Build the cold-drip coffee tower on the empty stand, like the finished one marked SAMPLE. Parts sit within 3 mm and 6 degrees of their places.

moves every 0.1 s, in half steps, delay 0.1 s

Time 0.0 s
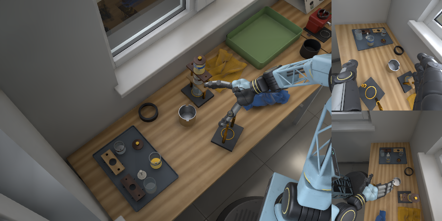C560 R546808432422562497479479596152t500408676i530590678m500590678r470590678e618672368

hold
Ri500503499r500503499
Ri500513494r500513494
Ri500520490r500520490
Ri500528483r500528483
Ri500522485r500522485
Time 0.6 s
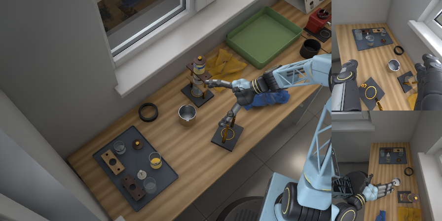C560 R546808432422562497479479596152t500407676i530615665m500590678r470615665e618672368

Ri500512491r500512491
Ri500506494r500506494
hold
Ri500503497r500503497
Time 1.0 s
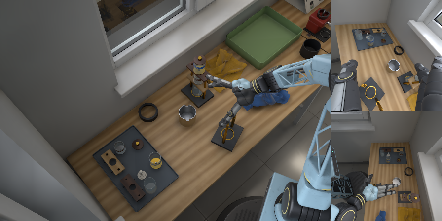C560 R546808432422562497479479596152t500407676i530620661m500590678r470620661e618672368

Ri500503497r500503497
R498500499i500503497r500503497
R496500500500498500500i500503497r500503497
R492500498500496500500i500503497r500503497
R490500497501494498500i500503497r500503497
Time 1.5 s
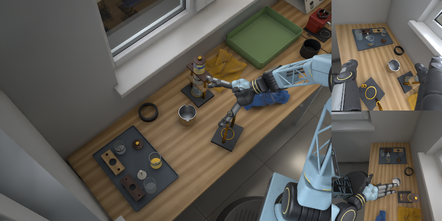C560 R545808432422562496478479595152t500407676i530619662m500590678r470619662e617672368

R488502497503494499500i500506494r500506494
R483502497503492499500i500507494r500507494
R482502496500490500500
R480500495501488498500i500504497r500504497e483504508
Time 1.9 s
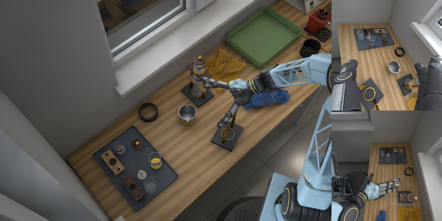C560 R542808431422563493473478594152t500407676i530621661m500590678r470621661e616673370

R476502493503488499500i500503497r500503497e480502509
R473502491503486499500e482504510
R473504491503486499500e484506511
R470504491504484498500e481506512
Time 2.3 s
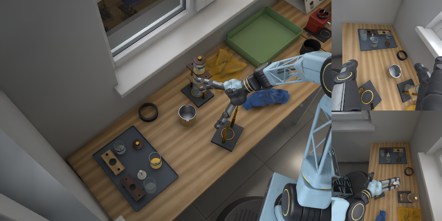C560 R536809429424563485463476590152t500407676i530625657m500590678r470625657e612674372

R468502487504482498500e480506514
R466504486502482497500e477506514
R466506486504480498500e475508515
R464506485504480498500e473510514
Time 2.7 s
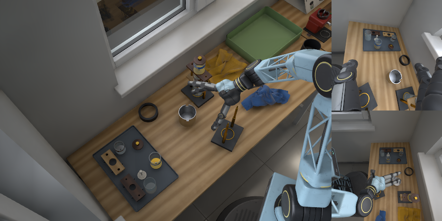C560 R530810427428565478452475584152t500407676i530625657m500590678r470625657e608675375

R463506484504478498500e473510514
R461506483504478498500e470510515
R460508481504476498500e466510514
R459508480505476496500e464510513
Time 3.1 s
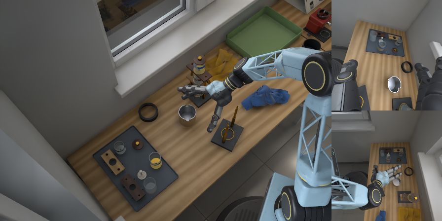C560 R522811423433567468438474574152t500407676i530625657m500590678r470625657e601677378

R458508477505476496500e463510510
R458508477505474496500e462510512
R459512475505474496500e460512511
R459512475505474496500e457512509
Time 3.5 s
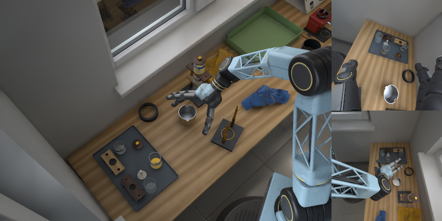C560 R514813418443570458424474560152t500407676i530625656m500590678r470625656e593679381

R460510473505474496500e456512506
R459510475505474496500e455512505
R457512474505472496500e454514502
R459512471506472494500e453512500
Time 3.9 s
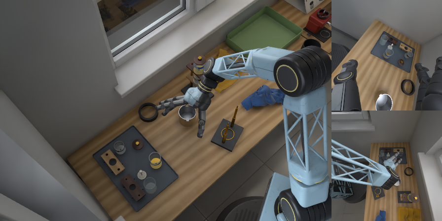C560 R504816412455574449412474540152t500407676i530625656m500590678r470625656e583682382

R461514472508472495500e454512498
R461514472508474495500e453512497
R461512472506474494500e452512494
R462512470506474494500e450512493
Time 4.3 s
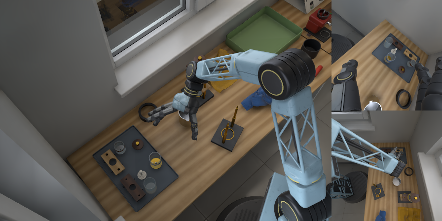C560 R496819406469578445405477520152t500407676i530625656m500590678r470625656e573685381

R464514471506474494500e451514491
R464512474508474495500e452514490
R464512471508474495500e454512486
R464512471509474494500e453512485
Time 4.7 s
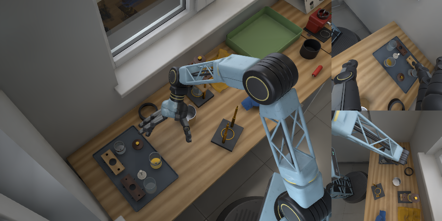C560 R490822401482581445402479502152t500407676i530625656m500590678r470625656e563688379

R467512473507476492500e454514484
R469510474506476494500e457512483
R470510472508476495500e458512481
R469510474508478495500e460510481
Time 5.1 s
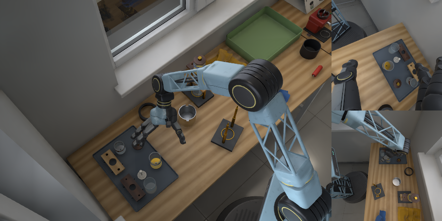C560 R483824395496584447403484483152t500407676i530625656m500590678r470625656e553691376

R469508474508478495500e461512479
R472508476508480495500e464512478
R474508477508480495500e466510479
R474508477507482497500e466510479
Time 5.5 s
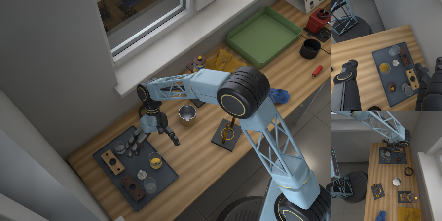C560 R477827390507587452406489467152t500407676i530625656m500590678r470625656e545693371

R476506478507482497500
R477506479507484497500
R479504480505486496500
R482504484505486496500
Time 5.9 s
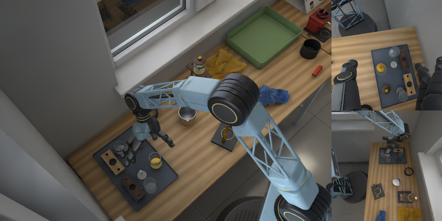C560 R472828385515589457411493455152t500407676i530625656m500590678r470625656e539695368

R482504484507486497500e476508478
R484504483505488499500e477506477
R486502484504490498500
R488502488504492498500
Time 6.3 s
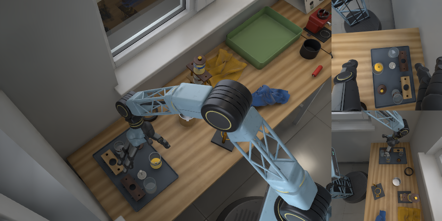C560 R468829382521590462416497447152t500407676i530625656m500590678r470625656e535697364

R491502492504494498500
R491502492503494499500
R492502493
R496502495501496498500
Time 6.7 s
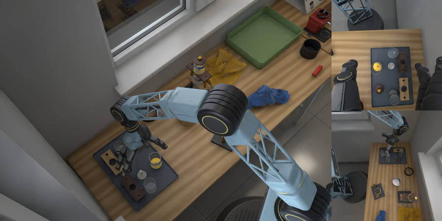C560 R466829380524591465418499442152t500407676i530625656m500590678r470625656e533698362

hold
R498500499
hold
hold
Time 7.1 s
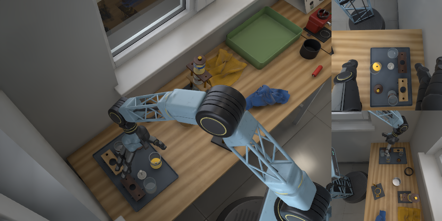C560 R466829380525590466419500441152t500407676i530625656m500590678r470625656e532698362

R500514493493502496500t500501500m500499500
R500528484486502492500t500504500m500496500
R500546477478504486500t500508500m500492500
R502554471473506483500t500510500m500490500
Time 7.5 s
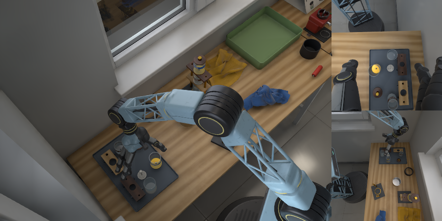C560 R466833377528587459418500442152t500410676i530625656m500587678r470625656e528704366

R501558468472506481500t500511500m500490500
R501558468472504481500t500509499m500490499
R502558466471504482500t500507499m500490499e456586534
R502556471471506482500t500506499m500490499
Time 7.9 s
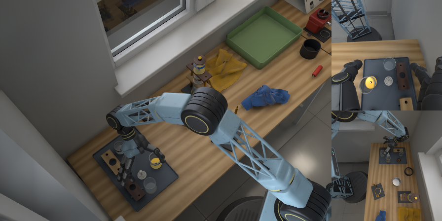C560 R466847369539570440416500446125t500423676i530625656m500572678r470625656e518722374

R501544475479504485500t500506500m500490500
R501530482486502489500t500507500m500489500
R501512491491502495500t500508500m500488500
R501504498t500509500m500488500
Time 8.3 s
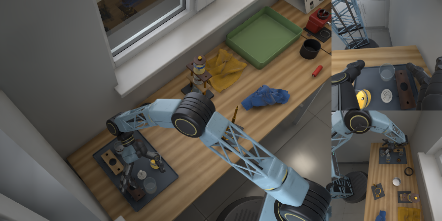C560 R467853365543559431415501447109t500429676i530625656m500561678r470625656e514733378

Rt500509500m500488500
Rt500509500m500494500
Rt500509500m500495500
Rt500509500m500496500
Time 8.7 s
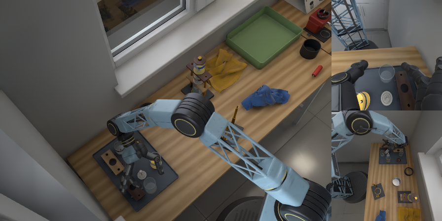C560 R467853365543558431415500448087t500439676i530625656m500549678r470625656e514733378

Rt500509500
Rt500509500
Rt500501500i500499501m500494500r500499501
Rt500506500i500494505m500486499r500494505
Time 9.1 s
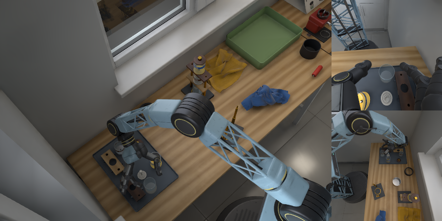C560 R467853365543558431415500448074t500448676i530625656m500546678r470625656e514733378

R500510500t500501500i500500501m500501500r500500501
R500528500m500504501
R498546499t500502500
R498554499m500503500
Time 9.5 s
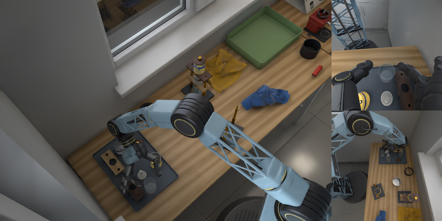C560 R467857365543558431415500448070t500450676i530623658m500544678r470623658e512737379

R500552500t500503500m500496500
R500540500t500505500m500495500
R500526500t500505500m500495500
Rt500505500m500495500
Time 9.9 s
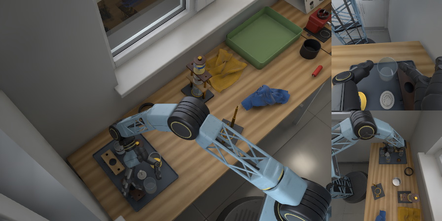C560 R467867365543558431415500448065t500453676i530624657m500541678r470624657e510744381

R500502500t500505500m500494500
Rt500505500
Rt500505500m500494500
Rt500505500m500494500
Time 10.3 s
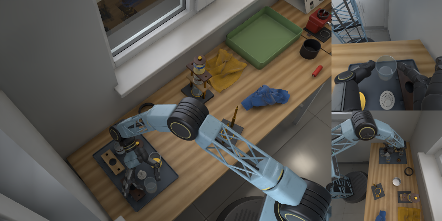C560 R467868365543558431415500448054t500458676i530624657m500536678r470624657e510744381

Rt500504499i500500501m500494498r500500501
Rt500508498i500494505m500487496r500494505
Rt500512497i500493506m500481494r500493506
Ri500490508r500490508
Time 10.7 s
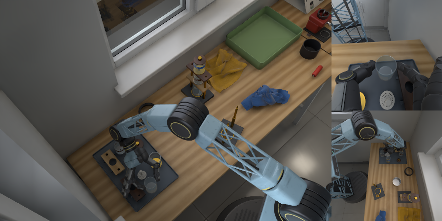C560 R467868365543558431415500448051t500460676i530620661m500534678r470620661e510744381

Rt500513497i500494505m500481495r500494505
Ri500496503r500496503
Ri500498502r500498502
hold
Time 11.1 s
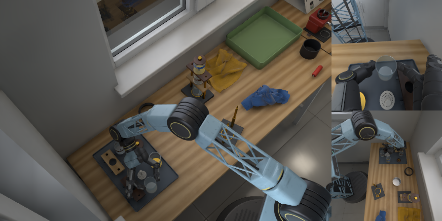C560 R467868365543558431415500448050t500460676i530610669m500534678r470610669e510744381

R500498500
R500480500
R502456501t500512498i500499500r500499500
R505426503500512500500
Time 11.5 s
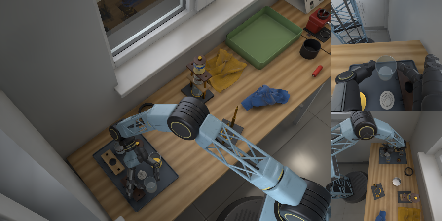C560 R467864365543558431415500448050t500460676i530607671m500534678r470607671e511740380

R512404507500526500500e547412503
R525398517500534500500e564400506
R536406526500538500500e575404511
R549418535498538499500e581412514
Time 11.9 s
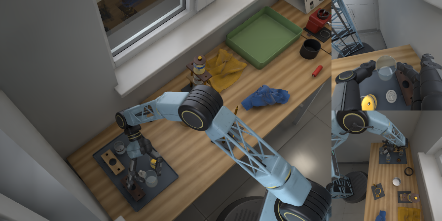C560 R472842369523559422404500472050t500460676i530601674m500534678r470601674e524720381

R561428542498538499500
R573442549498536499500
R583454555498536499500
R590462560498534499500
